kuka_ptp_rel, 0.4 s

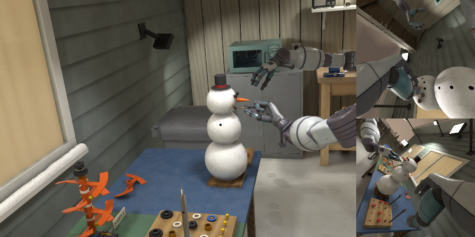R joints 51 67 -30 100 116 -45 -63, 718 -344 356, 46 32 -83, 33 80 49, 78, tips 21 9 153, 30 107 154, 6 107 154. L joints 84 52 -104 114 -78 -64 66, 724 118 361, 96 12 25, 2 86 -50, 0, tips 21 -43 153, 24 -71 155, 9 -56 78. Torso joints 535. Base. Camera 484 1828 914, 31 -90 -32, -95 -30 -10

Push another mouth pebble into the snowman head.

R: PTP_REL {A1 0.03, A2 -0.06, A3 -0.02, A4 -0.09, A5 -0.01, A6 -0.05, A7 -0.03}
R: GRIP(78.0)
L: PTP_REL {A1 0.60, A2 -0.31, A3 0.23, A4 -1.49, A5 -0.26, A6 1.69, A7 1.96}
L: GRIP(0.0)
